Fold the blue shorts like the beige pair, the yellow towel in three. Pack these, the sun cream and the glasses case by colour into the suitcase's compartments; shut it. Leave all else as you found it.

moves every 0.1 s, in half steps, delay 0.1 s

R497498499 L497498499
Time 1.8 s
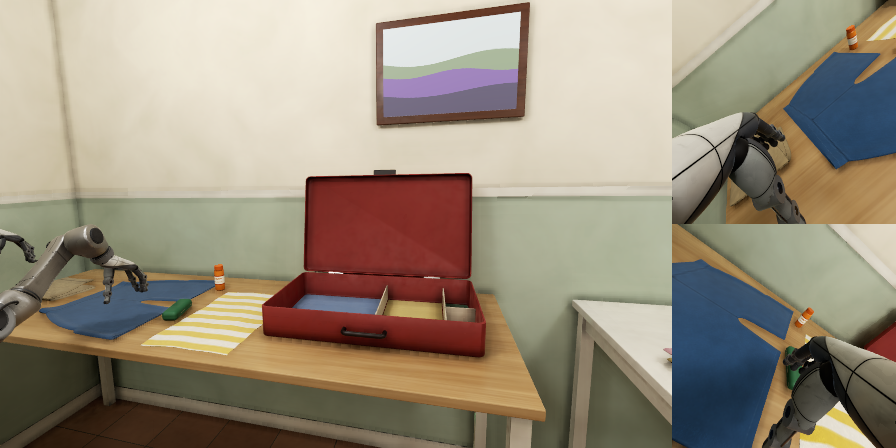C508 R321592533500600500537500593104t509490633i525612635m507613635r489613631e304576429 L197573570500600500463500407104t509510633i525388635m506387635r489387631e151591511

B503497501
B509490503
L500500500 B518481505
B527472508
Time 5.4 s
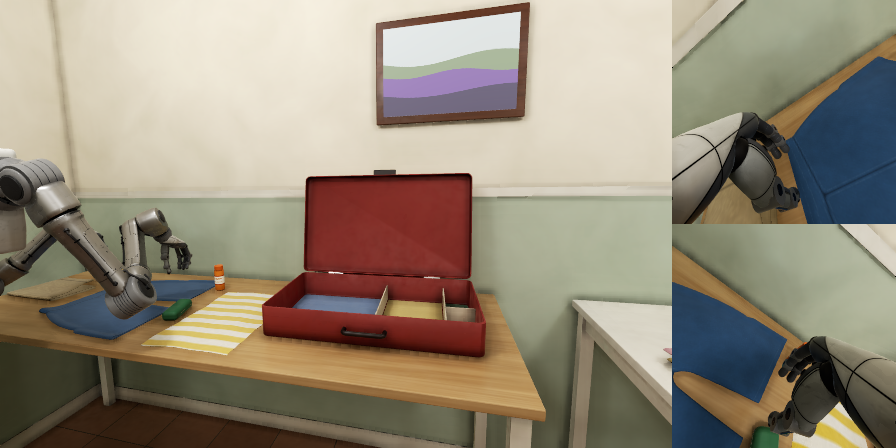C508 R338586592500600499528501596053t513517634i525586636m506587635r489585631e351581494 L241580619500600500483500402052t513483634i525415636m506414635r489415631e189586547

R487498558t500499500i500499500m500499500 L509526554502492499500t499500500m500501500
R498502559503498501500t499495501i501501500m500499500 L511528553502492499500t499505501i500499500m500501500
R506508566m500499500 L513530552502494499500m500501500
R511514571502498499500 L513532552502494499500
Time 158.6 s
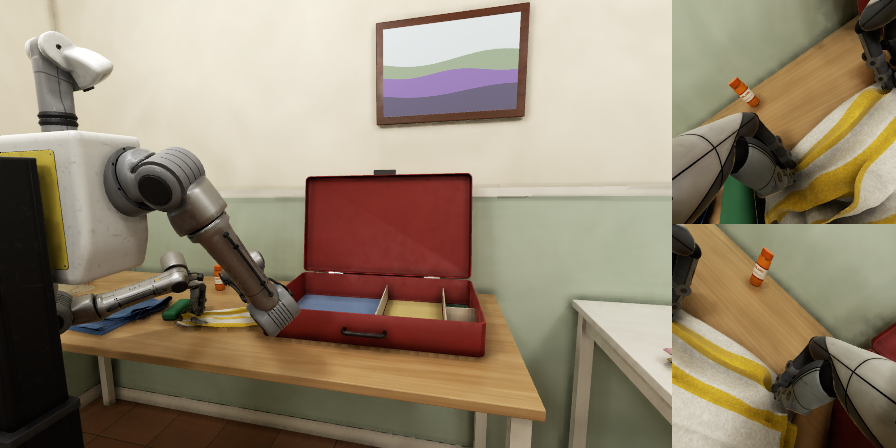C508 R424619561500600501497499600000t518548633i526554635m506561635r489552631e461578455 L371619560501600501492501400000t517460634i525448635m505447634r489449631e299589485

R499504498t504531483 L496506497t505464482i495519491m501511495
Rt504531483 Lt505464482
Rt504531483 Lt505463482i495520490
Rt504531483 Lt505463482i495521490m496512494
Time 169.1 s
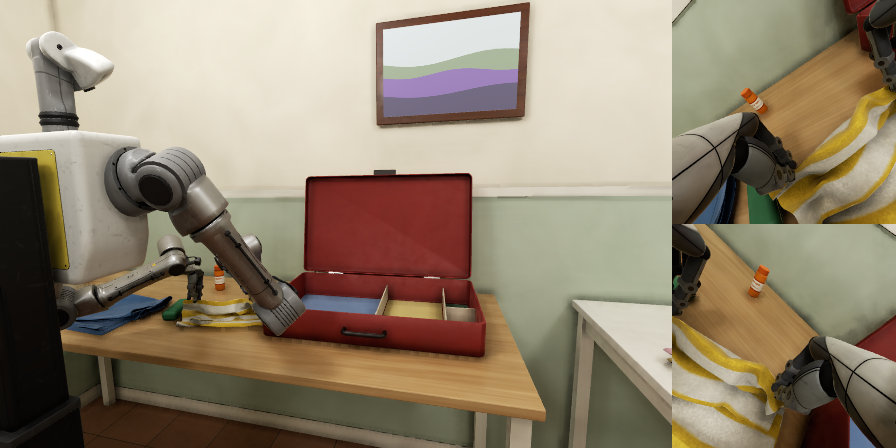C508 R424606556500600500498500600000t518549632i526555636m506560635r489551631e464577454 L371606558500600500492500400000t517458634i525447635m509447635r489449631e299588490

Rt503530483 Lt505463481
Rt503530483 Lt505463481
Rt503530483 Lt505463481
Rt503530483 Lt505463481
Rt503530483 Lt505463481
Rt503530483 Lt505463481
Rt503530483 Lt505463481
Rt503530483 Lt505463481
Rt503530483 Lt505463481
Rt503530483 Lt505463481
Rt503530483 Lt505463481
Rt503530483 Lt505463481
Rt503530483 Lt505463481
Rt503530483 Lt505463481
Rt503530483 Lt505463481
Rt503530483 Lt505463481
Rt503530483 Lt505463481
Rt503530483 Lt505463481
Rt503530483 Lt505463481
Rt503530483 Lt505463481
Rt503530483 Lt505463481
Rt503530483 Lt505463481
Rt503530483 Lt505463481
Rt503530483 Lt505463481
Rt503530483 Lt505463481
Rt503530483 Lt505463481
Rt503530483 Lt505463481
Rt503530483 Lt505463481
Rt503530483 Lt505463481
Rt503530483 Lt505463481
Rt503530483 Lt505463481
Rt503530483 Lt505463481
Rt503530483 Lt505463481
Rt503530483 Lt505463481
Rt503530483 Lt505463481
Rt503530483 Lt505463481
R500498500t503530483 Lt505463481
R501498506t503530483 L499500503t505463481
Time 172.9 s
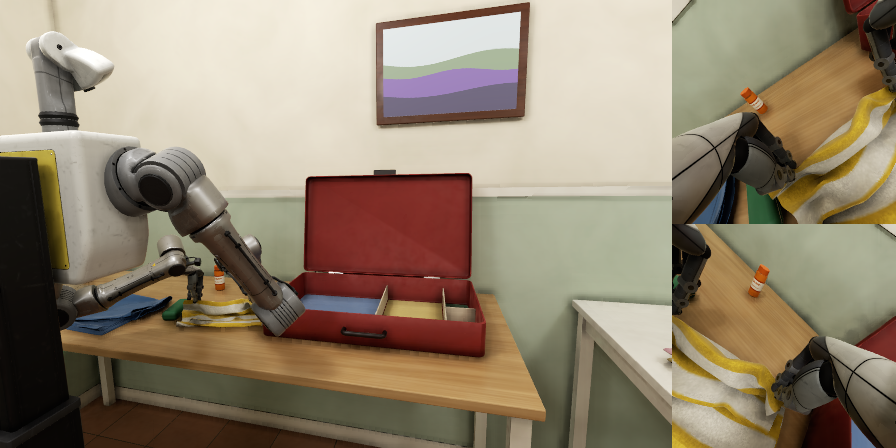C508 R423606556500600501497499600000t518549632i526555636m506560635r489551631e464577454 L371606558500600500492500400000t517458634i525447635m509447635r489449631e299588490

R500500513t503530483 L499502507t505463481
R498502519t503530483 L498504510t505463481e496496511
R499504521t503530483 L498506510503500501500t505463481e496496511
R500506522t503530483 L499508512t505463481e498496510
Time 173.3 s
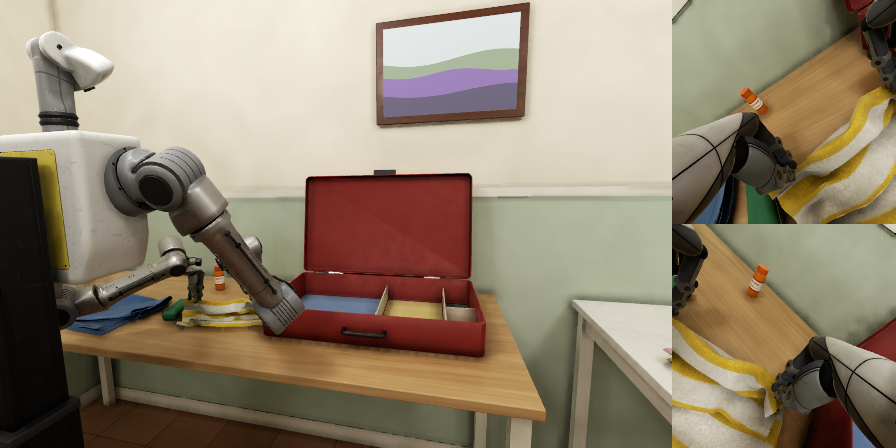C508 R424606558500600501497499600000t518549632i526555636m506560635r489551631e463577456 L371607559500600500492500400000t517458634i525447635m509447635r489449631e298587491

R500508522500500500500t503530483 L500510513t505463481
R498508523t503530483 L500512513t505463481
R500512522t503530483 L500514513t505463481
R500514522500500500500t503530483 L499516512t505463481
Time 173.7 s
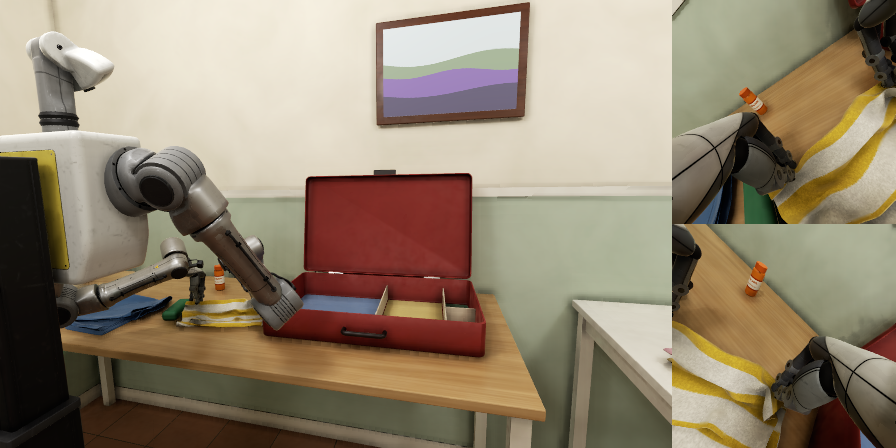C508 R424608563500600501497499600000t518549632i526555636m506560635r489551631e462576460 L371609562499600501492501400000t517458634i525447635m509447635r489449631e298587492

R499516521t503530483 L499516512t505463481
R497518517t503530483 L499518512t505463481
R500520513t503530483 L498518510t505463481
R501520511t503530483 L499518507t505463481
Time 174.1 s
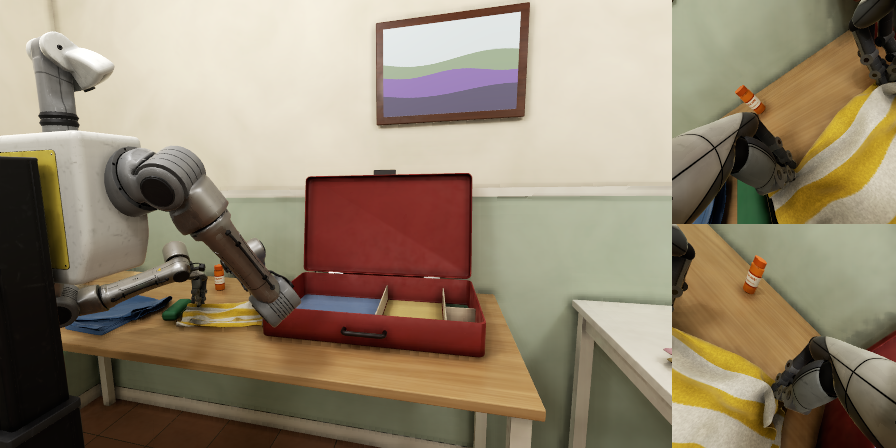C508 R424612568500600500497500600000t518549632i526555636m506560635r489551631e460575463 L371613565499600501492501400000t517458634i525447635m509447635r489449631e298586493

R500518509t503530483 L499514507t505463481
R499514507t503530483 L500512504t505463481
R497510504t503530483 L499508503t505463481
R498504501t503530483 Lt505463481
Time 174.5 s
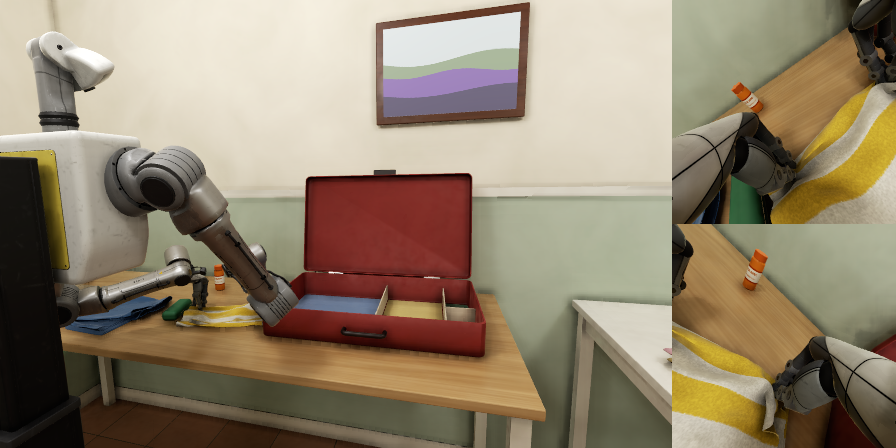C508 R424616570500600500497500600000t518549632i526555636m506560635r489551631e458575464 L371616567499600501492501400000t517458634i525447635m509447635r489449631e298586493

Rt503530483 L499500498t505463481
Rt503530483 L499500498t505463481
Rt503530483 Lt505463481
Rt503530483 Lt505463481
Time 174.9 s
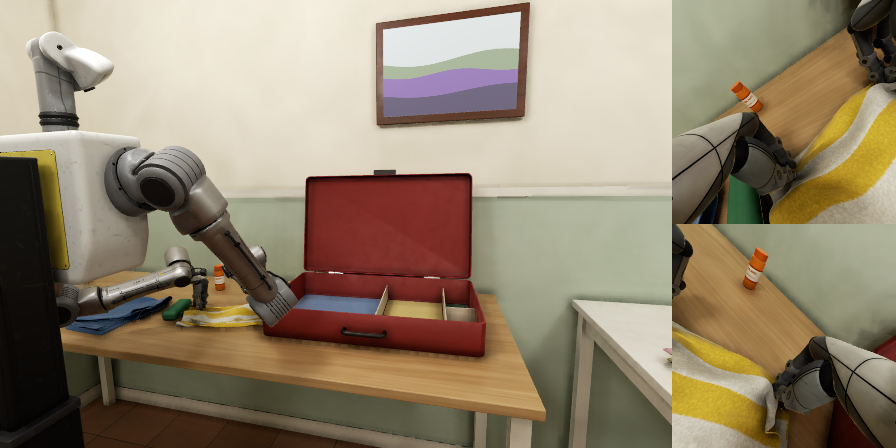C508 R424617571500600500497500600000t518549632i526555636m506560635r489551631e458576464 L371617567500600501492501400000t517458634i525447635m509447635r489449631e298586493

Rt503530483 Lt505463481
Rt503529484i493479490m500489495 Lt505464482m496513494
Rt501519490i496487494m500495497r500506501 Lt503474488i496513494m497506496r500494501
Rt498494500i499506500m500507500r500519502 Lt499498497i500491501m498490499r500482502
Rt496477502i499517500m500514500r500524502 Lt497516500i501479501m499481500r500477502
Rt495472502i498521500m500516501r500523500 Lt496521501i501476499m499477501r500477500
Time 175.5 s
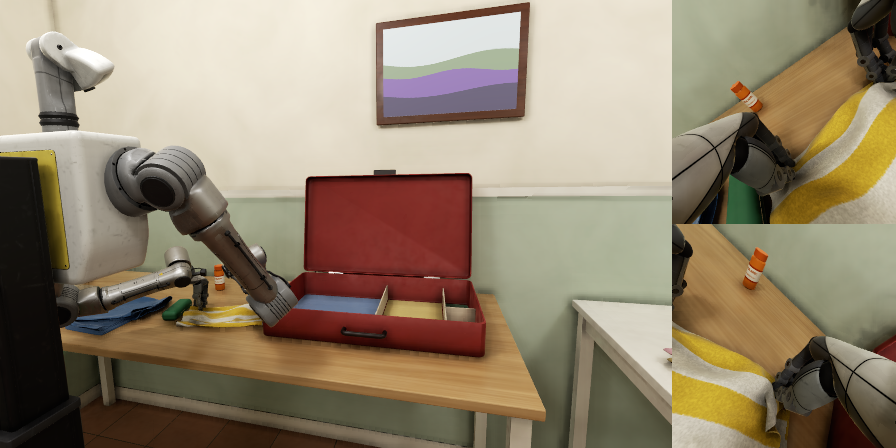C508 R424617571500600500497500600000t518547632i526558636m506563634r489564633e458576464 L371617567500600501492501400000t517457632i524442636m507442634r488437633e298586493

Rt497479502i499518500m500512501r500511498 Lt497520502r500488498
Rt499492500 Lt499508500i500492499
Li500499500
hold
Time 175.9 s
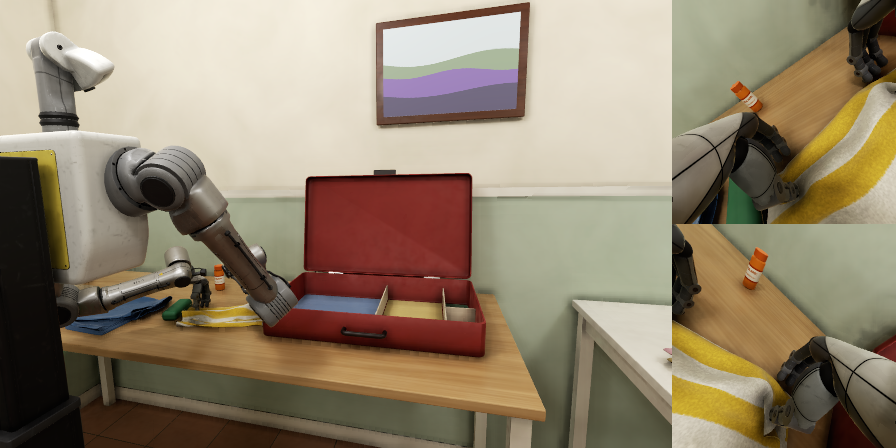C508 R424617571500600500497500600039t514523634i525578636m506578636r489579631e458576464 L371617567500600501492501400040t514477634i525421635m506422636r488421631e298586493

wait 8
R499492503 L501490502
R500482504 L500482504499498498500
R498474505500498500500 L499474507
R500472504e512486514 L498472505
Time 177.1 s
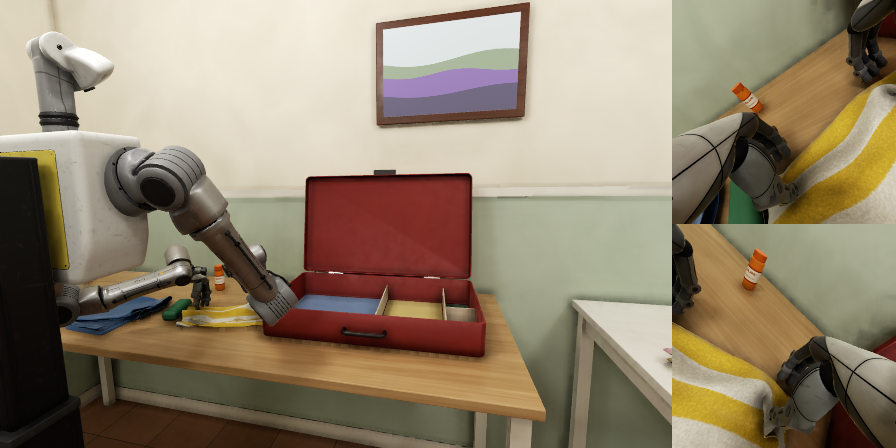C508 R424616571500600500497500600039t514523634i525578636m506579636r489579631e458575465 L371616568500600501493501400040t514477634i525422635m506422636r488420631e298586493

R500470500500500500500 L498470501
R501470493500502500500 L497470495500502500500e496494513
R499468485500504500500 L495470489500504500500
R502470477500504500500 L493470486500506500500
